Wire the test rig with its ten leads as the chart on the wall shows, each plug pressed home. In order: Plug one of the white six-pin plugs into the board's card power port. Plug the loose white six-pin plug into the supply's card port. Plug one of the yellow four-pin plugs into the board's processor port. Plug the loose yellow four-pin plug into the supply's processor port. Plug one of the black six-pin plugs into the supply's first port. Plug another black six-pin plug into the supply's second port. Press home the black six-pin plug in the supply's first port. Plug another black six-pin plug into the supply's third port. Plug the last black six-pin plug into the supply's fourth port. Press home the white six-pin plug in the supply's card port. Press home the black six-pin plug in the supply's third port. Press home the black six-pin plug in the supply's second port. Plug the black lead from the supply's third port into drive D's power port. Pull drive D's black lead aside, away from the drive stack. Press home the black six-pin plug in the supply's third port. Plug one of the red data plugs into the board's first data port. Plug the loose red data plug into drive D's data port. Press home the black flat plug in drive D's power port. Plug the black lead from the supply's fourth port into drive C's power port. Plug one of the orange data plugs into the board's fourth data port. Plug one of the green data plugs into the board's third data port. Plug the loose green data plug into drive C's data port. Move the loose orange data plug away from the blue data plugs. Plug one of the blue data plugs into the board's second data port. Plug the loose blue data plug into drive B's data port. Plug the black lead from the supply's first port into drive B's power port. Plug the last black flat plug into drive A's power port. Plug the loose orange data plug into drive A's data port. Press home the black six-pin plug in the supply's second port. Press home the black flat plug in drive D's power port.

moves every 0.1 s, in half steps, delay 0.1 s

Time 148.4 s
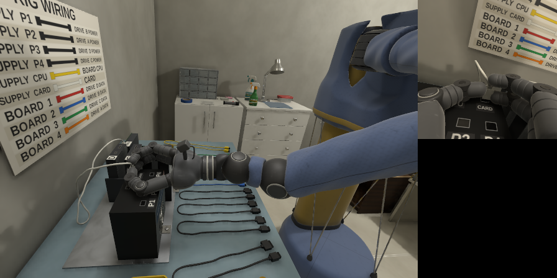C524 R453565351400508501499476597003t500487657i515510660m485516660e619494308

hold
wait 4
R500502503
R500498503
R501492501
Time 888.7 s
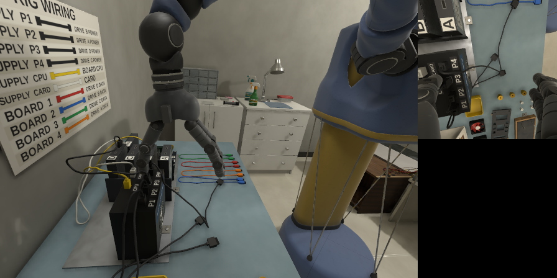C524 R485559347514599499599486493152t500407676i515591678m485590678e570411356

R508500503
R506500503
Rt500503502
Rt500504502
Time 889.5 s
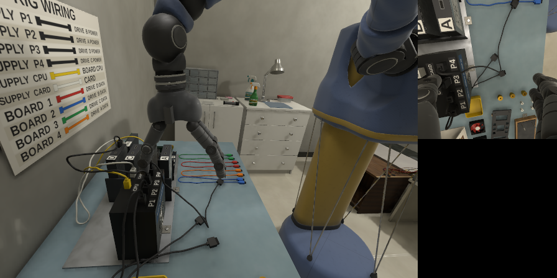C524 R485559347513599499599487492152t500406676i515591678m485590678e571411355

R507502499t500505502
R508502500
R508504500t500506503
R507504499t500507503
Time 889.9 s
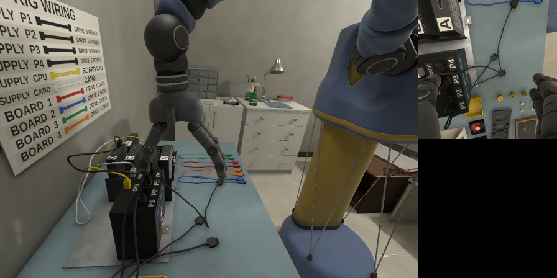C524 R486560347512599499599488492152t500406676i515591678m485590678e572411355

hold
Rt500509504
hold
Rt500509504
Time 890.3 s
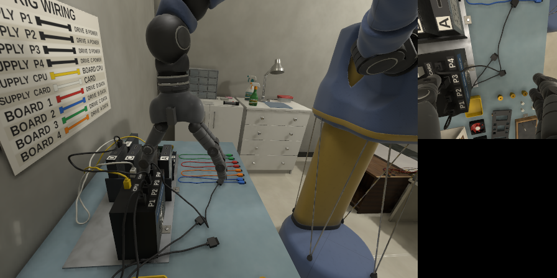C524 R486560347511599499599489492152t500406676i515591678m485590678e572411354

R506504503
R507506504t500509503
hold
R506508503t500509503
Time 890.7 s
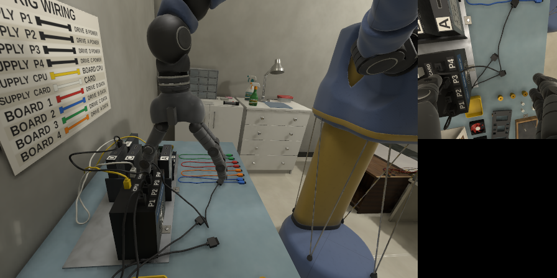C524 R487560347511599499599489492152t500409677i515591678m485590678e573411354

R504504501
R504502501t500504502
Rt500502501
R504500499t500501501
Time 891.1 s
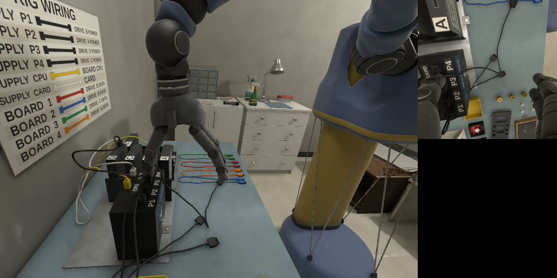C524 R487561347513599499599487492152t500412678i515591678m485590678e571412354

Rt500500501
Rt500500501
Rt500500499
Rt500500499
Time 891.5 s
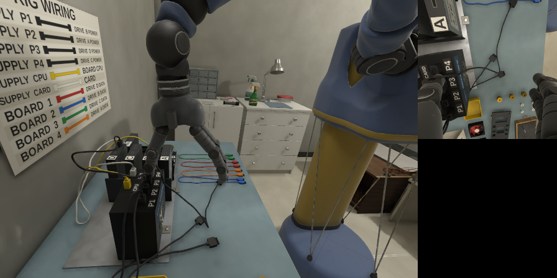C524 R487562347513599499599487491152t500411679i515591678m485590678e571412354

R500494500t500499499
R499490501t500499499
R497486503t500498499
R496482501
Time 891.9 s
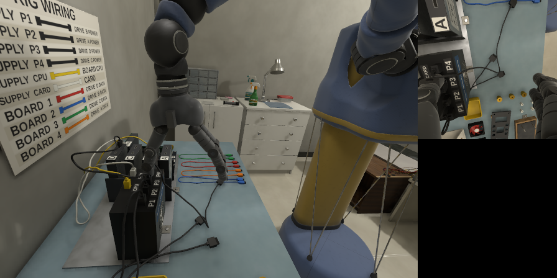C524 R487561347514599499599486492152t500410677i515591678m485590678e571412355

R496478501t500498499
R493478501
R493478501t500499500
R493480501
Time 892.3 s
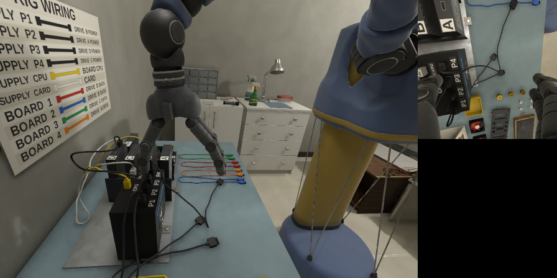C524 R485557347514599499599486492152t500408676i515591678m485590678e571410356

R497486500
hold
R503496503
hold
R503494503
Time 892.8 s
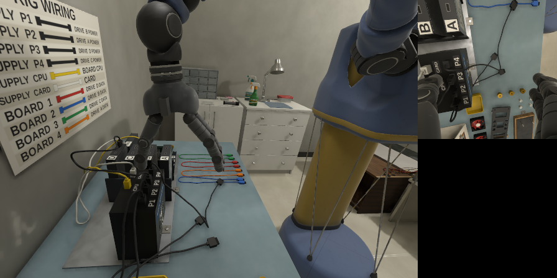C524 R484555347514599499599486493152t500408677i515591678m485590678e570409357

R508482503
R517470503
R526472495
R530484485
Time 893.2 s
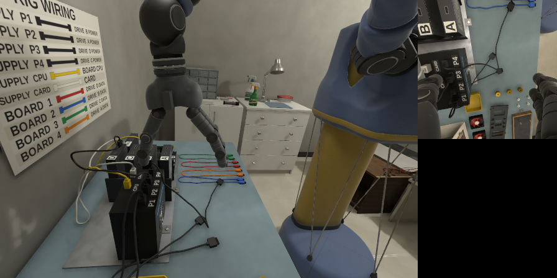C524 R486552347514599499599486493152t500408677i515591678m485590678e573407358

R529498478
R523506478
R512512483
R503516489
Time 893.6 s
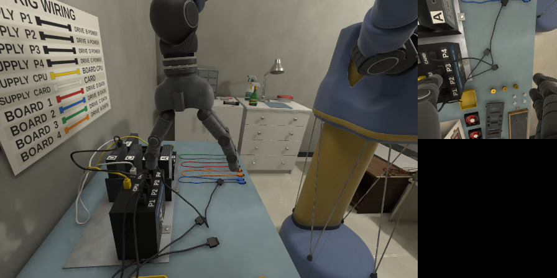C524 R491552342514599499599486493152t500408677i515591678m485590678e577405355

R499516493
R497514494
R497510497
R497510500
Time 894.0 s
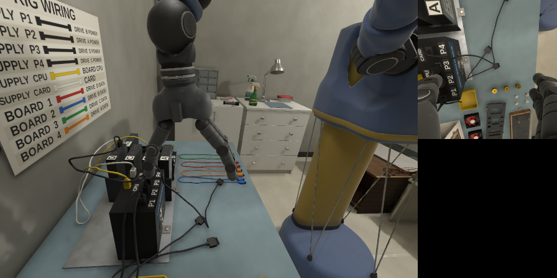C524 R490556340514599499599486492152t500407676i515591678m485590678e576408354

R496512501
R497512503t500501500
R499508501
Rt500502501
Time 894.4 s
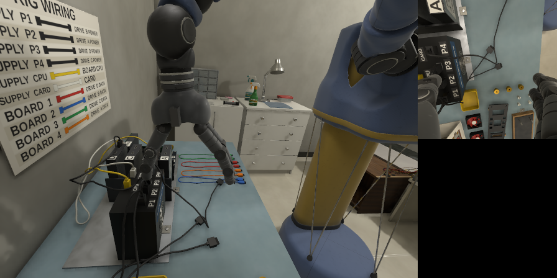C524 R489558340512599499599488492152t500406676i515591678m485590678e575410353

hold
Rt500503501
Rt500504501
R503502503t500504502
R503496503t500504502
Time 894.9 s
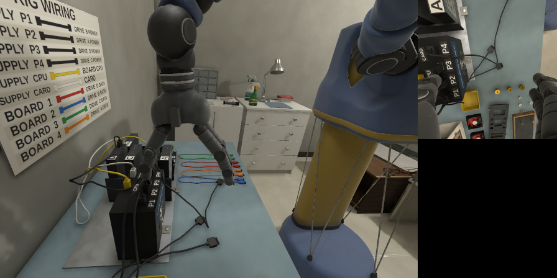C524 R489558340511599499599489492152t500406676i515591678m485590678e576410352

R503488503
R501482504t500504502
R500478506
R497474508
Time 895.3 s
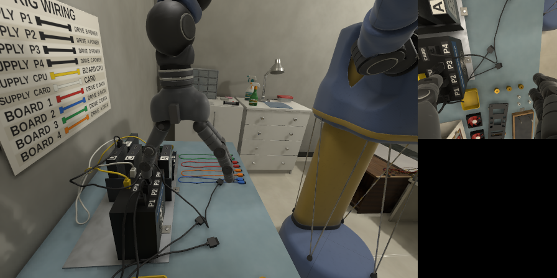C524 R489556340512599499599488492152t500409677i515591678m485590678e575409353

R494468508t500499499
R493466510t500498499
R494468511
R497480508t500498499
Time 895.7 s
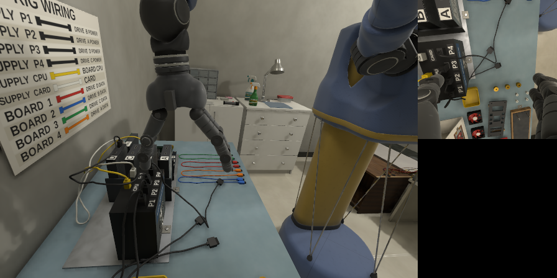C524 R487550341514599499599486493152t500410677i515591678m485590678e575406356

hold
hold
R501496501
hold
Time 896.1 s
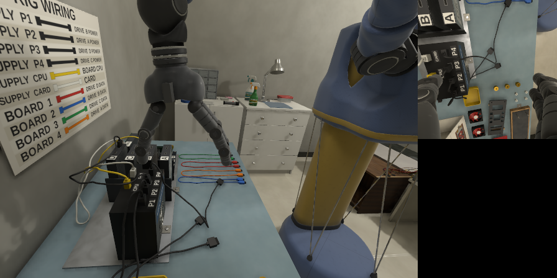C524 R487548342514599499599486493152t500408676i515591678m485590678e575405357

hold
R497506514
R493516524
R491522523
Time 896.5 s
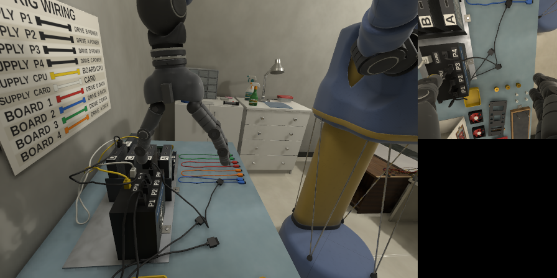C524 R486549343514599499599486493152t500408676i515591678m485590678e574405358

R494520517
R498518510
R501514504
R503514500
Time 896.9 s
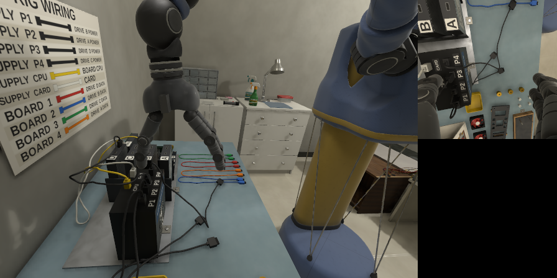C524 R484554346514599499599486493152t500408676i515591678m485590678e571408357

R503512500
R503508500
hold
R503496503
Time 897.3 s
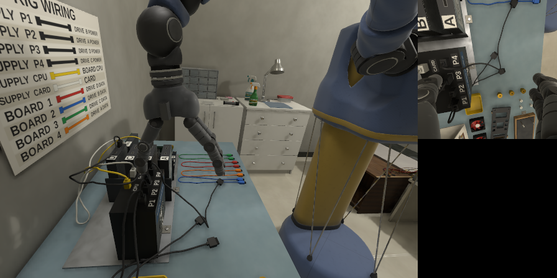C524 R485557346514599499599486493152t500408676i515591678m485590678e570410356

hold
hold
R501502501
R501506499
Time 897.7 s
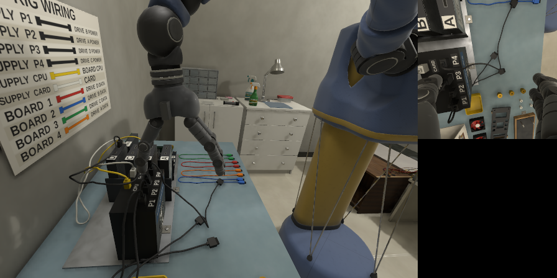C524 R485557346514599499599486493152t500408676i515591678m485590678e570410356

R503506500
R506502503
R508502506
R510502504t500501501
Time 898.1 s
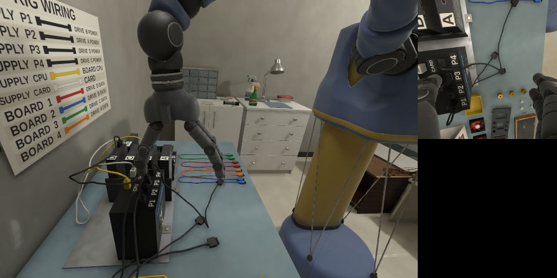C524 R485559345514599499599486493152t500407676i515591678m485590678e570411356

hold
Rt500504502
Rt500505502
Rt500505502
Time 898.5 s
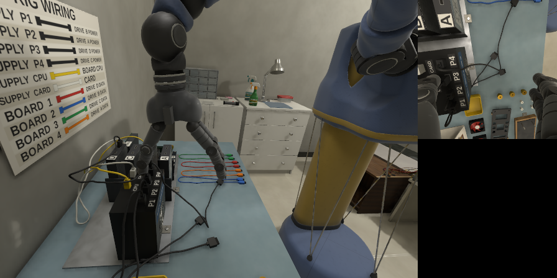C524 R486559346513599499599487493152t500405675i515591678m485590678e571411355

Rt500505502
R506500503t500505502
Rt500506502
R508502503
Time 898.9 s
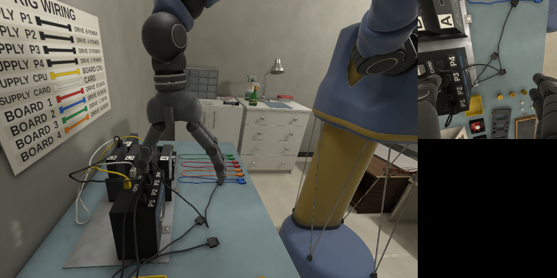C524 R486559346513599499599487492152t500406676i515591678m485590678e572411355

R510504502t500505502
hold
Rt500505503
Rt500506503
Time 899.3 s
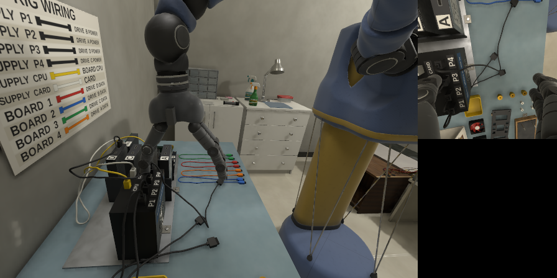C524 R486559346512599499599488492152t500407676i515591678m485590678e572411354

hold
hold
hold
R504504501t500507503
hold
